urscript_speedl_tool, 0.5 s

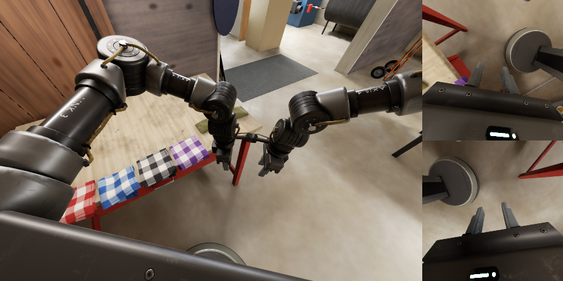R 192 539 306, -14 99 2, 19 0 98, 39. L 61 538 331, 13 99 -2, -19 0 -98, 39. Base. Camera 1457, 0 77 63, 100 0 0

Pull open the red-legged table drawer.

speedl(in_tool([0.003, 0.001, 0.000, 0.00, 0.00, 0.00]), a=5) # right
rq_move(165) # right
speedl(in_tool([-0.003, -0.001, -0.001, 0.00, 0.00, 0.00]), a=5) # left
rq_move(166) # left
set_base([-0.039, -0.004, 0.412])
